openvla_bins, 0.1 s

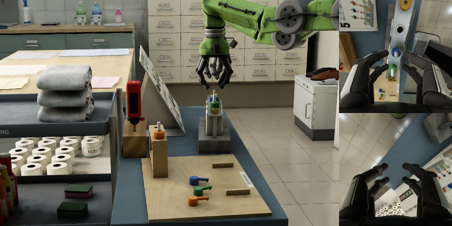R 185 -150 1925, 2 97 26, -70 19 -69, 30, tips 19 -23 146, 18 23 147, -18 23 147, -18 -23 147. L 144 -96 1626, 1 97 26, 100 -3 7, 30, tips 18 23 147, 18 -23 147, -18 -23 147, -18 24 147. Base. Camera 519, -1 -97 -26

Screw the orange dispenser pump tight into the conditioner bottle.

128 128 128 128 128 128 61 128 128 128 128 128 128 128 128 128 128 128 128 121 129 115 128 98 120 61 128 128 128 128 128 128 128 128 128 128 128 128 128 128 128
